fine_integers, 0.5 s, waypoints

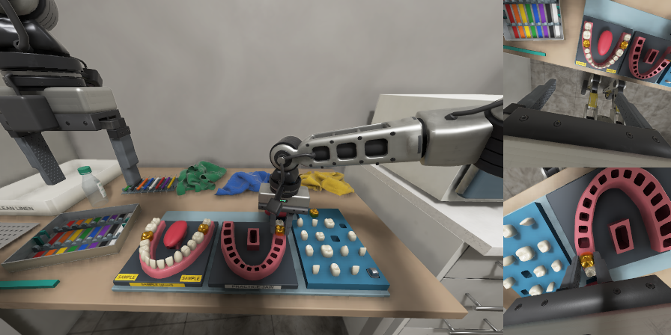R 455 -69 63, 1 0 -100, 15 99 0, 25. L 351 244 273, 0 0 -100, 0 -100 0, 110. Base. Camera 130 1 394, 90 1 -43, 1 -100 0
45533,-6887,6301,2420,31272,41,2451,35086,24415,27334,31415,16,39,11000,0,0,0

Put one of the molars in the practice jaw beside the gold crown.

45447,-6881,7160,2421,31341,57,3951,35245,24416,27313,31413,17,3,11000,2,3,1
